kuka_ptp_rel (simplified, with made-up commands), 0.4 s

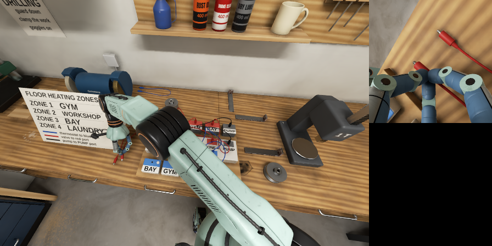R joints -56 63 50 18 82 45, 258 558 65, -47 -2 -88, 88 10 -47, 0, tips 0 -10 145, 7 0 144, -7 1 143. Torso joints 313. Base. Camera 41 219 675, 57 7 -82, 13 -99 0

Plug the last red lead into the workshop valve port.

PTP_REL {A1 0.21, A2 -12.71, A3 14.62, A4 -14.35, A5 -14.56, A6 -15.16}
GRIP(1.4)
